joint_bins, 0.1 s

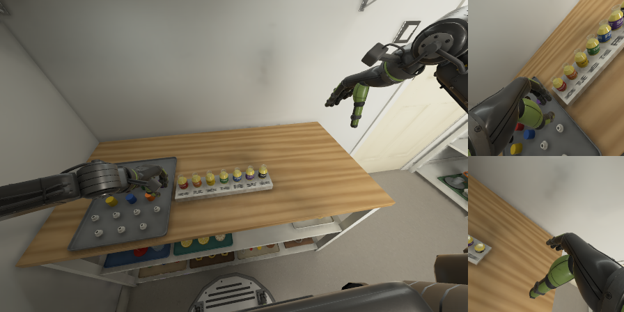R joints 99 76 -68 104 -98 86 -153, 468 -392 1121, 0 0 -100, 100 0 0, 96, tips 15 -12 123, 21 106 124, 4 106 125, -13 107 122, -28 104 102. L joints 95 62 -108 128 49 -57 64, 436 194 896, 1 1 -100, -96 28 -1, 22, tips 15 -28 124, 24 -65 125, 6 -65 125, -10 -40 66, -21 -39 59. Torso joints 390. Base. Camera 102 -13 1361, 69 -11 -71, -15 -99 0

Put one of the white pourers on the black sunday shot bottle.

128 128 128 128 128 128 128 255 128 128 128 128 128 128 128 128 128 128 128 128 128 128 128 124 139 124 126 128 140 114 60 128 128 128 128 128 128 128 128 128 128 128 128 128 128 128 128 128 128 128
